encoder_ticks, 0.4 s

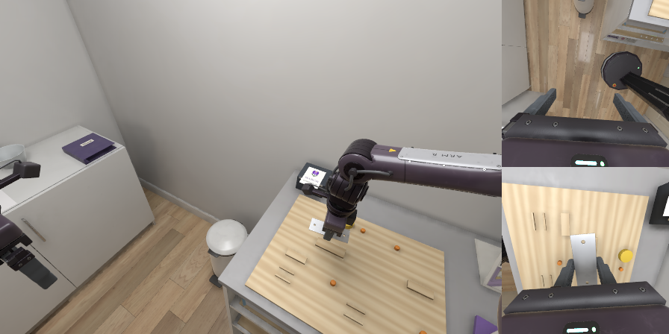R joints 104 70 -122 106 -67 -9 78, 453 -378 158, 13 -9 -99, 72 -67 15, 41. L joints 145 46 -139 111 -73 31 98, 453 271 351, 0 0 -100, -71 -70 1, 110. Torso joints 876. Base. Camera 137 -27 737, 73 -25 -64, -32 -95 0
3233,2844,659,3259,1281,1945,2931,41,3699,2574,464,3310,1215,2401,3160,110,876,0,0,2048

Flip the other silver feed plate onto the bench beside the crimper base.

3238,3099,659,3298,1386,1793,2577,36,3698,2572,464,3308,1216,2401,3160,110,876,0,0,2048
